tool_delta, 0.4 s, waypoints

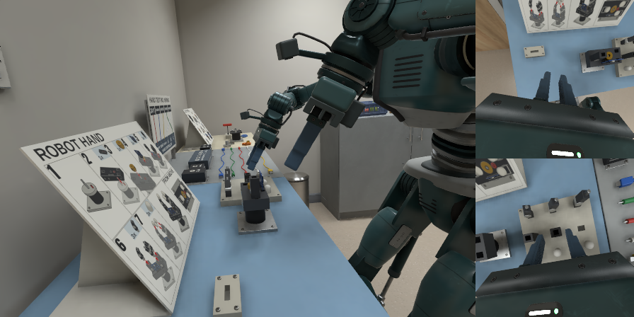R 26 206 806, -49 87 -2, -5 0 100, 42. L 80 95 387, -48 86 16, 30 0 95, 18. Base. Camera 301, -2 22 97, 100 8 0

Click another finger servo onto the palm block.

R491501537500499500500 L500500500 B500500500
